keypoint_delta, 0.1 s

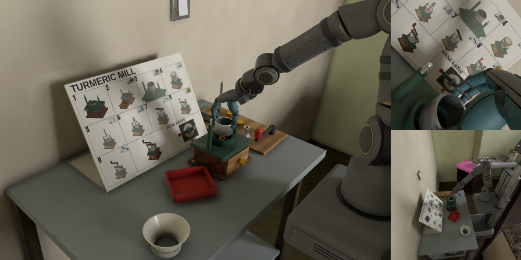R 108 496 913, 0 100 0, -75 0 67, 49, tips 13 9 105, 18 70 105, 2 70 105. Base. Camera 640, 2 50 86, 100 -5 0

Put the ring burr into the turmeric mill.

R498504500490501510512500490t502526495i499483497m501491498 B500500500
